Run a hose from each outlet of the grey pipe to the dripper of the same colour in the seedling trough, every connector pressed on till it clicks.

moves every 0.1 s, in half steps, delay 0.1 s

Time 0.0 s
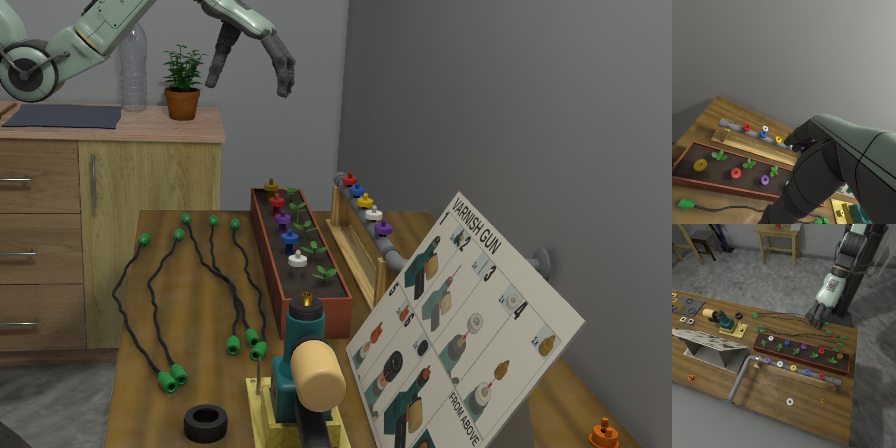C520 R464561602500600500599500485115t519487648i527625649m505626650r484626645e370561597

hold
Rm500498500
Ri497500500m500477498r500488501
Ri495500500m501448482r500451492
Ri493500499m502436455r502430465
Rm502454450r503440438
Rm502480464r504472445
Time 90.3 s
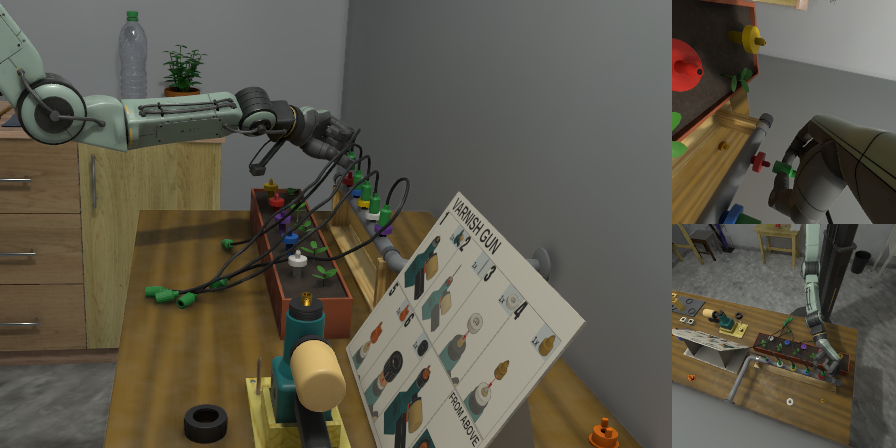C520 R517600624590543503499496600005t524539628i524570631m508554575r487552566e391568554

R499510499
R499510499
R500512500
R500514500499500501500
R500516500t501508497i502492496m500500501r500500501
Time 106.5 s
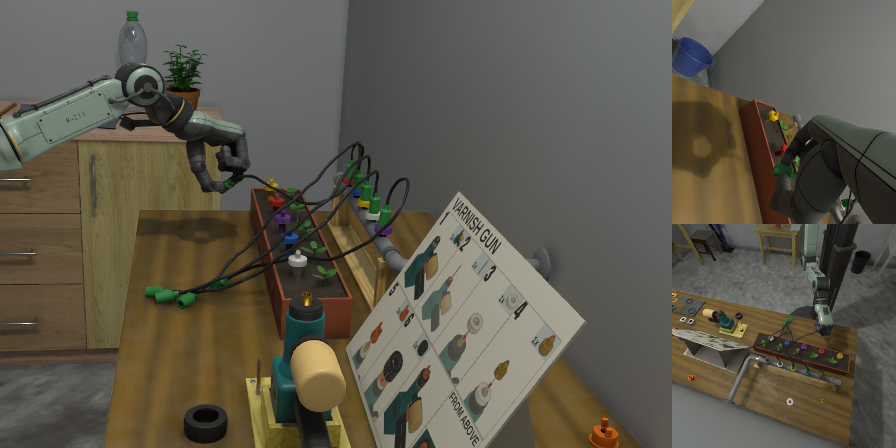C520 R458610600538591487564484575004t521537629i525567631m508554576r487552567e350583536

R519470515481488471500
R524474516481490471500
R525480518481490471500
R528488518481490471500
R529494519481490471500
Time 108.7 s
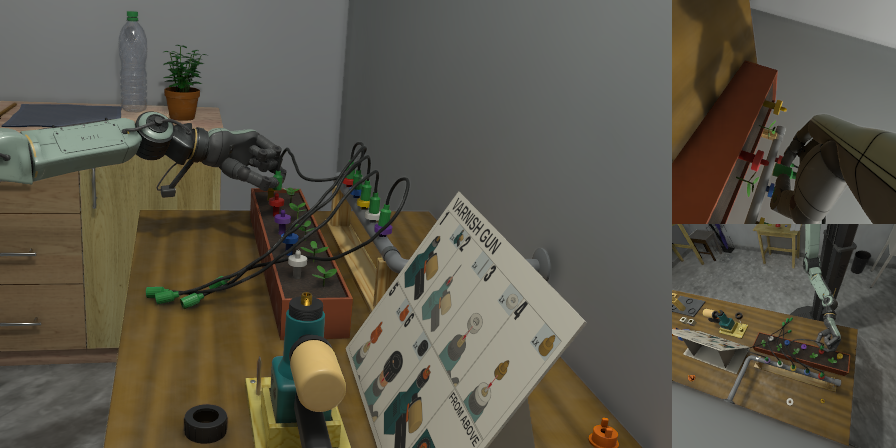C520 R481609611590535473532490594004t522537629i525567631m508554576r487552567e356582542

R498510504
R499510501
R500510500
R500512500
R500510500
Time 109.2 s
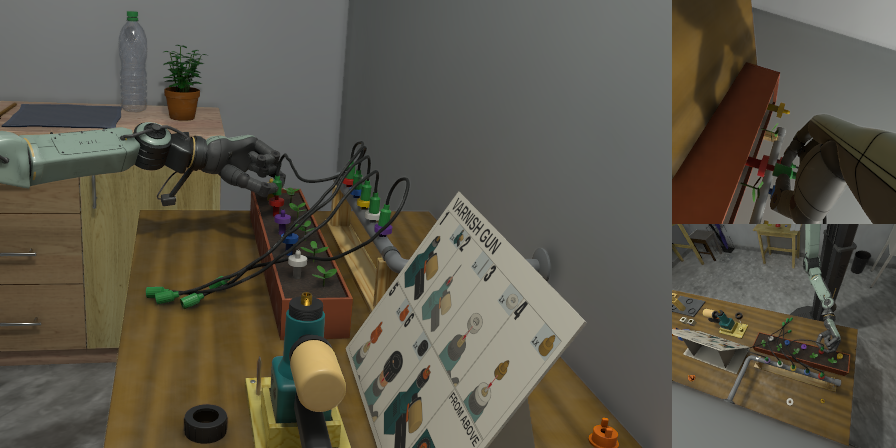C520 R481612612591534474532486594004t522537629i525567631m508554576r487552567e356582542

R500512500
R500516500
R499518499
R500520497
R500524497
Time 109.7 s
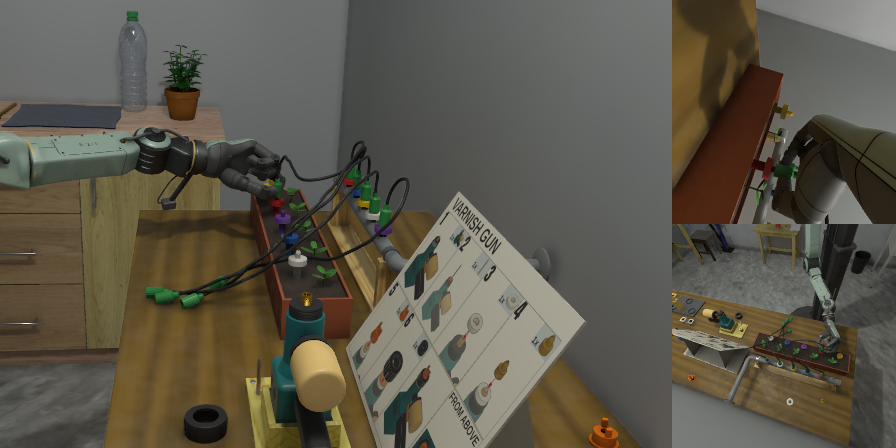C520 R481613613591533474532485594004t520538629i525567631m508554576r487552567e356582543

R500526497
R502528496
R502532496
R500530497
R500534497
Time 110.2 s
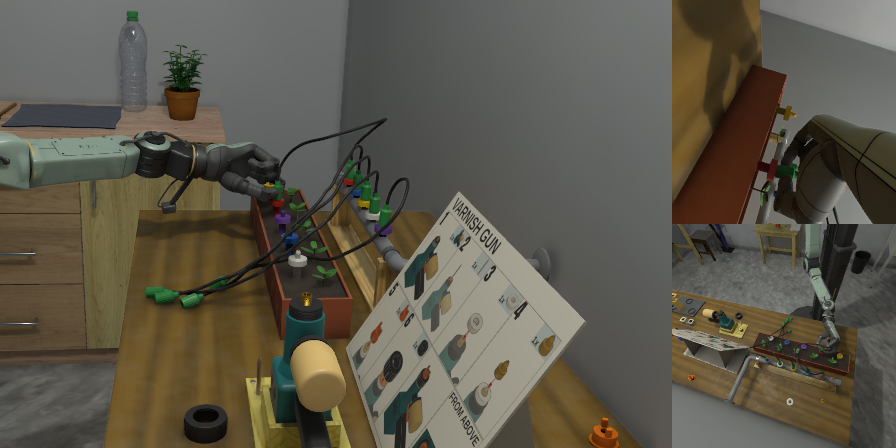C520 R481615613591533474532485594003t517538628i525567631m508554576r487552567e357582543

R503534497
R503536497
R504502504500500500500
R506502503499500501500
R506506503
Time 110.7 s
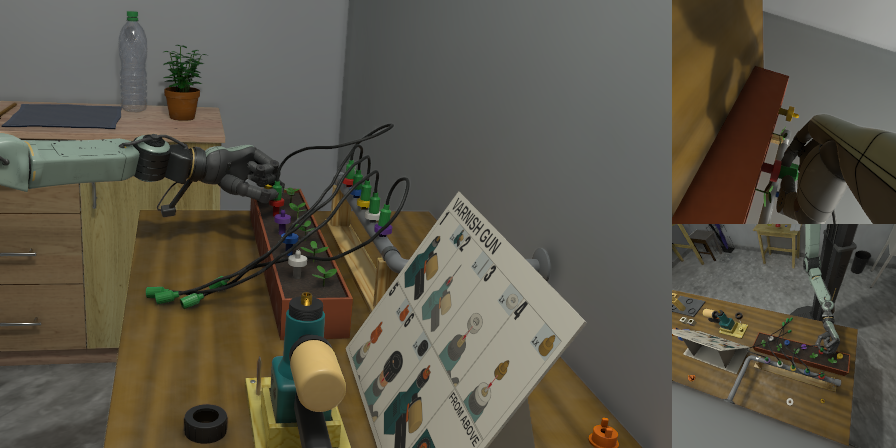C520 R481616613591533475532484594003t516538628i525566631m508554576r487552567e357582543

hold
hold
hold
R503506503
R503504503
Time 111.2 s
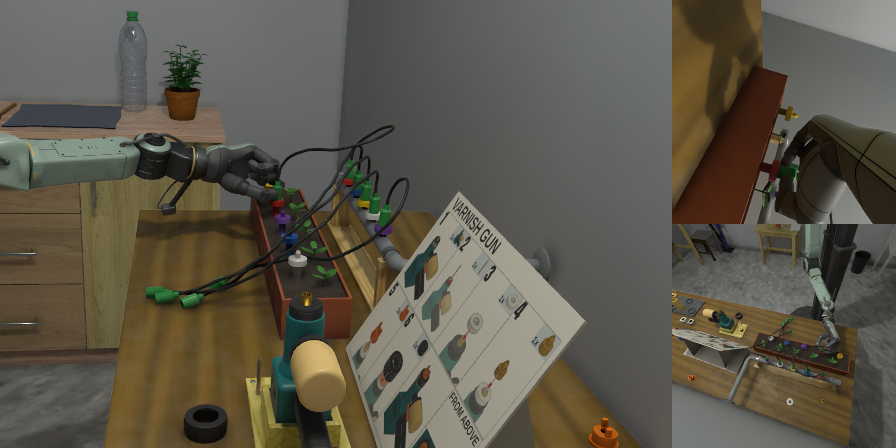C520 R481616613591533475531485594003t516538628i525566631m508554576r487552567e357582543

hold
hold
R501502501
hold
hold
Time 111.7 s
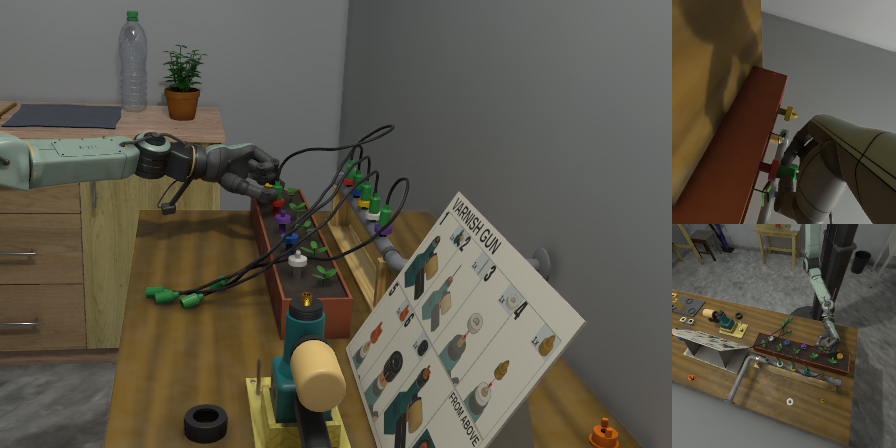C520 R481615613591533475531485594003t517538628i525566631m508554576r487552567e357582543

hold
R501500501
hold
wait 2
R500500500
hold
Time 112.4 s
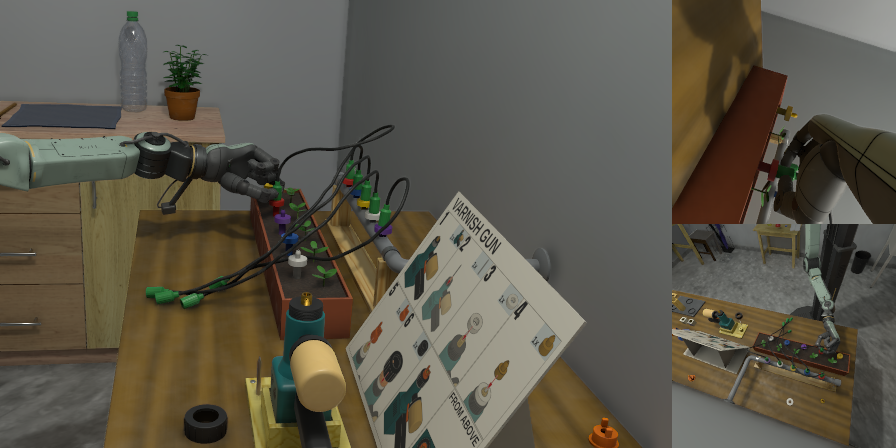C520 R481615613591533475532485594003t518538629i525566631m508554576r487552567e356582543

hold
Rt506517492i503483489
hold
R501502501t503510496i501490495
R504504502t500501500i500499500
R504504502t501499500i501500500
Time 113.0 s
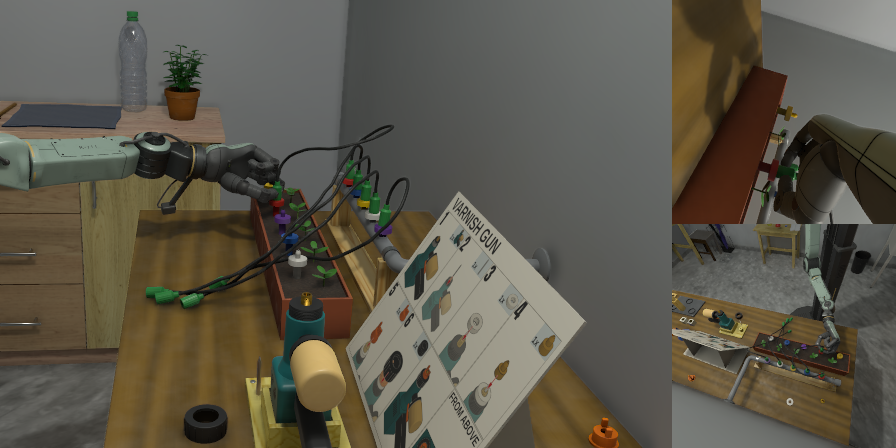C520 R481615613591533475532485594004t517538629i525566631m508554576r487552567e356582543

Rt501499500i500501500
Rt501499499i500500499
R504504502t501499500i500501500
Rt502495500i500504499
Rt505491502i499512499m500499506r500498505
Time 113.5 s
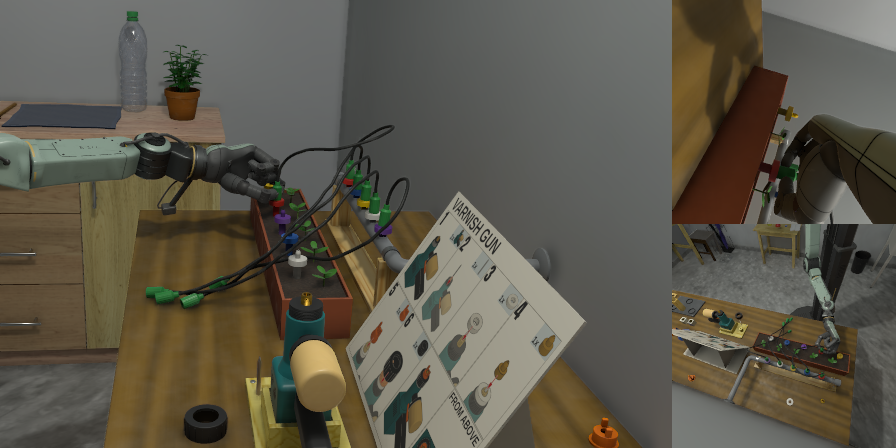C520 R481616613591533475532485594006t516536628i525568631m508554576r487552567e357582543

Rt506490501i498513499m500498509r500498506
Rt504495500i498509500m500498509r500499506
Rt502501499i499503500m500500507r500499507
Rt501504499m500500505r500499506
Rt500504500i500499500r500498505
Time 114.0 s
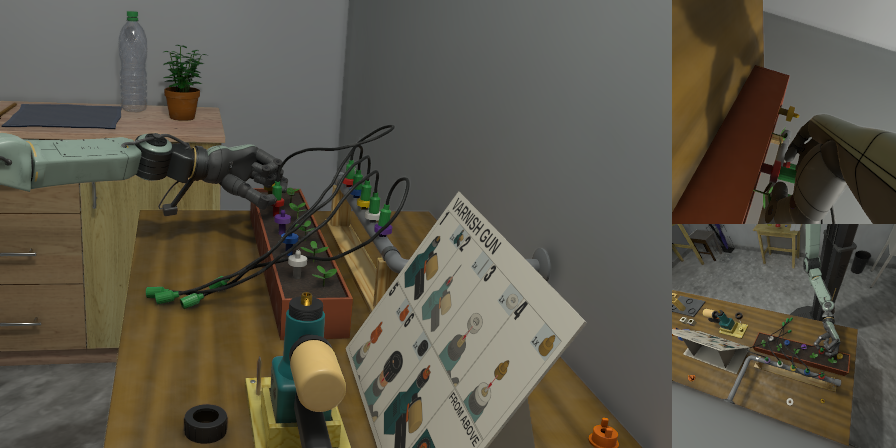C520 R482616613591533475532485594021t522527629i523581631m508552586r487550574e357582543

Rt500504500
Rt500504499
Rt500504499
Rt501504499
Rt501504499
R493496504t501504499
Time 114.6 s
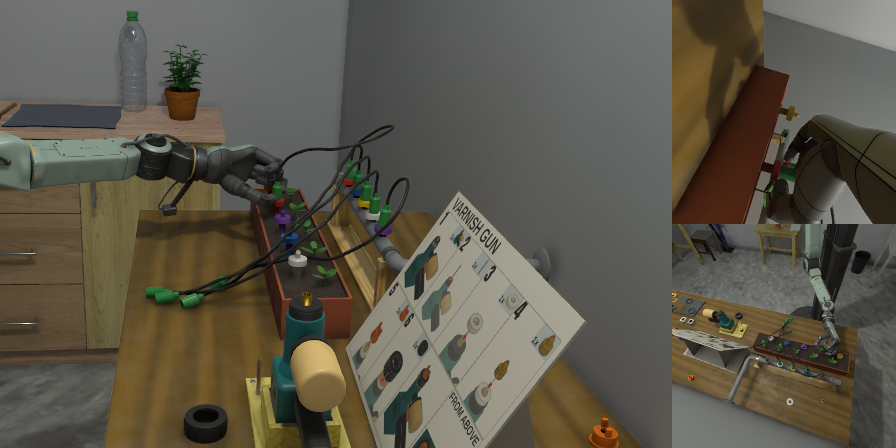C520 R482616613591533475532485594017t522530629i523580631m508552589r487548579e357582543

R477490505t501504499
R458486499t501505498
R441484481t500501500
R442484464500500503500t500499500
R459490459501498510500t500498501
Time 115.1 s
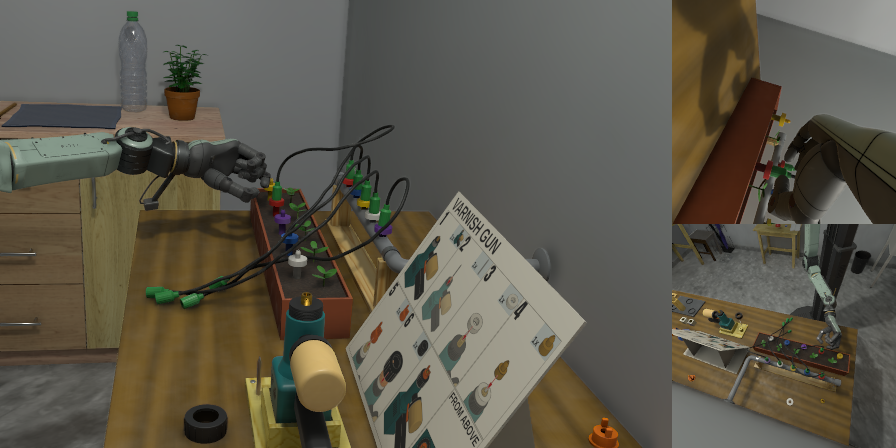C520 R471613610591534475532485594013t523534628i523580631m508552589r487548579e350583538

R474494464502498514500
R478496465501498516500
R478498465500496517500
R481496465501496518500
R484496466502496520500
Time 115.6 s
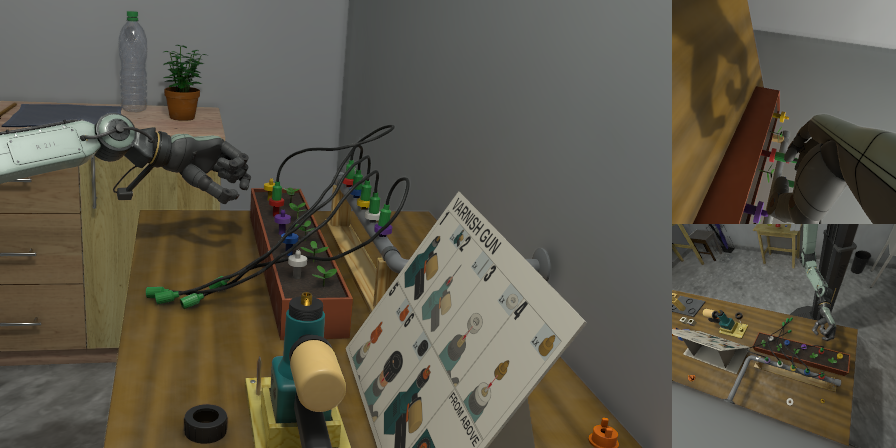C520 R463612600586547478530489595015t523533629i523580631m508552589r487548579e341584529

R485498467504496521500
R484500460502494526500
R482498454502494528500
R479500448502494531500
R478502444502492534500
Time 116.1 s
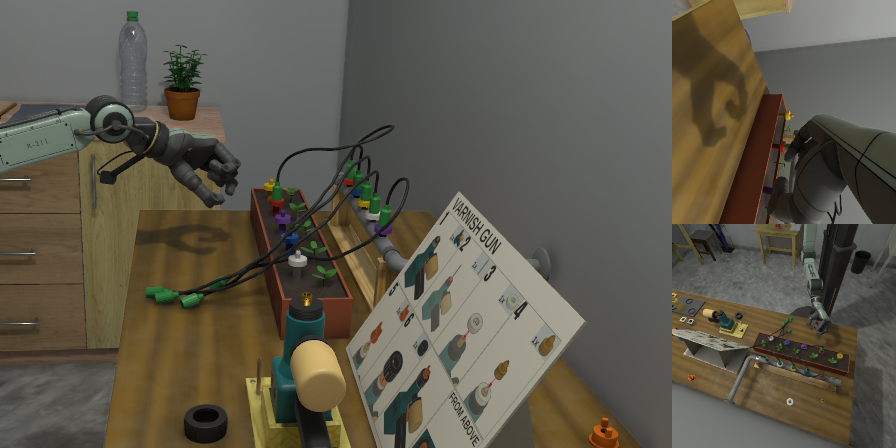C520 R458613589573566484527493596015t523533629i523580631m508552589r487548579e336584527

R478502441503492535500
R479502440503492535500
R479504440502492537500
R479506440502494537500
R479510440502494537500
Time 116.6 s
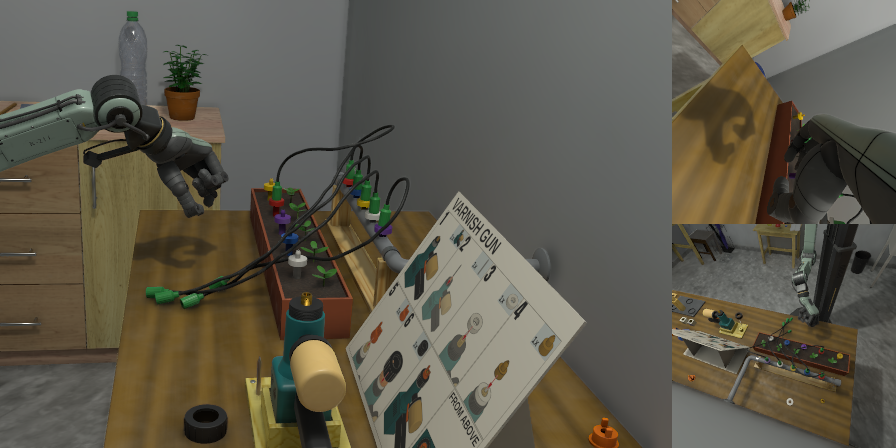C520 R450614574549587492520497598015t523533629i523580631m508552589r487548579e338584529

R479514440502494537500
R479514440500492538500
R479516440500492538500
R480522441500494538500
R482528443500494538500
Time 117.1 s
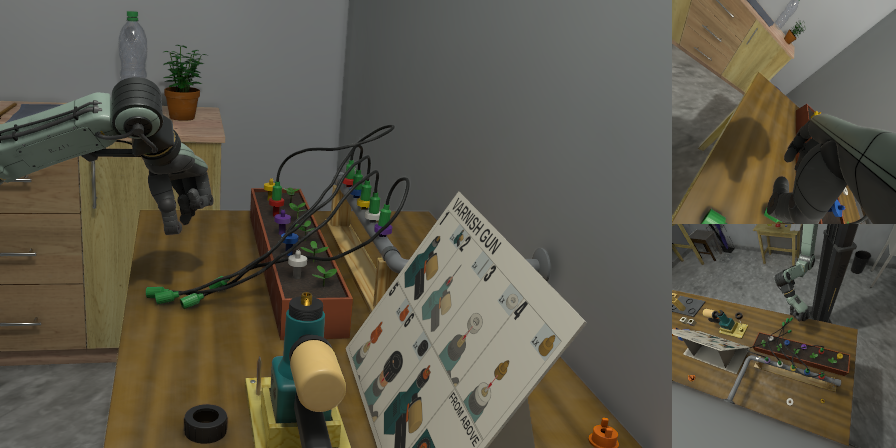C520 R442618558519598498512500599015t523533629i523580631m508552589r487548579e349584530

R482534446500492538500
R483542450502492537500
R487550457502494531500
R490558466499496523500
R492554480498498513500
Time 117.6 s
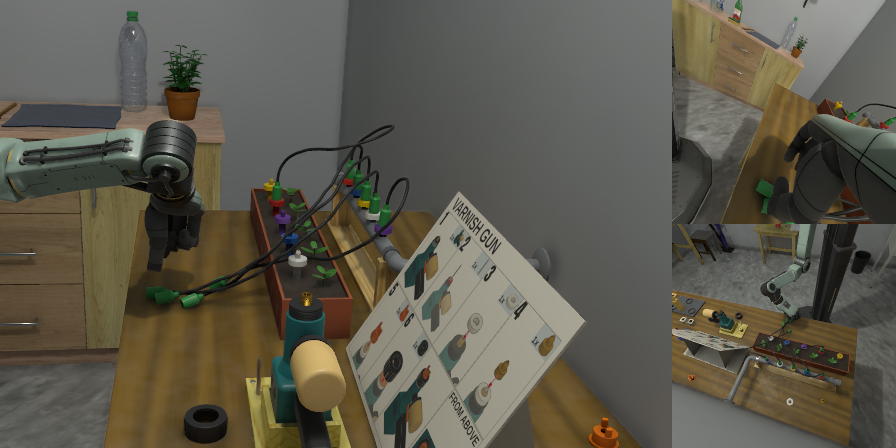C520 R436629545487599502505499600015t523533629i523580631m508552589r487548579e362582527

R497542491
R500524497
R500510500
hold
hold
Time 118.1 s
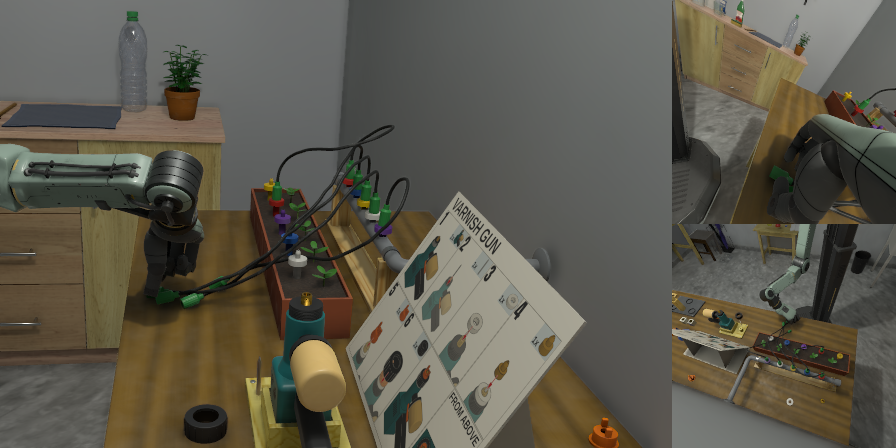C520 R435637543484599501504500600015t523533629i523580631m508552589r487548579e364581526

hold
R494510500500508508500
R489520500500514514500
R493520498500510508500
R499516499500504503500
R506510500
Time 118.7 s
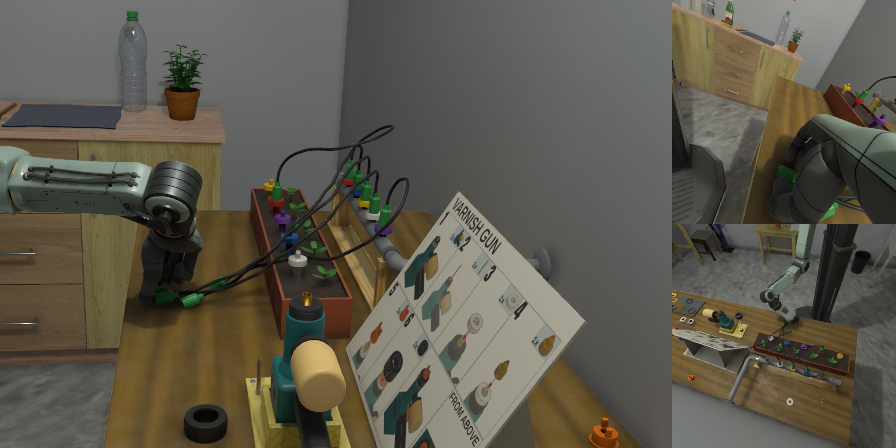C520 R434641543477597502511500599015t523533629i523580631m508552589r487548579e364581526

R513504499
hold
R504500499
hold
hold
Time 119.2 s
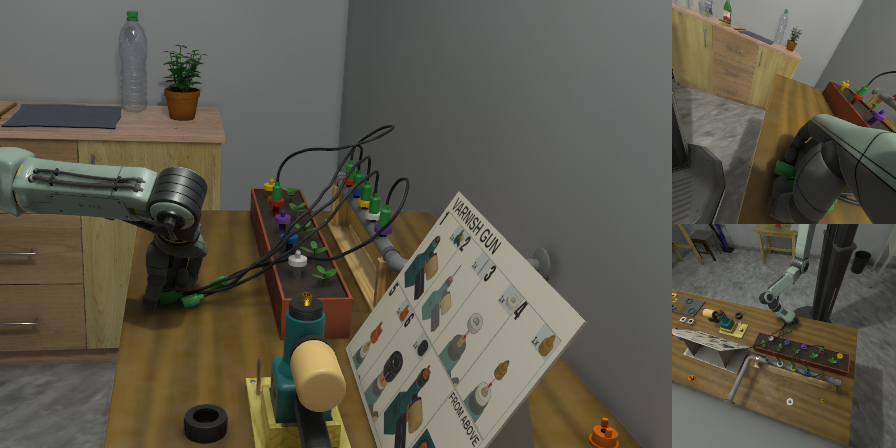C520 R435642543477597502511501599015t523533629i523580631m508552589r487548579e366581526

hold
R503500500t500504500i501496500
Rt500505500i501495500
Ri501495500
R500500500i500495500
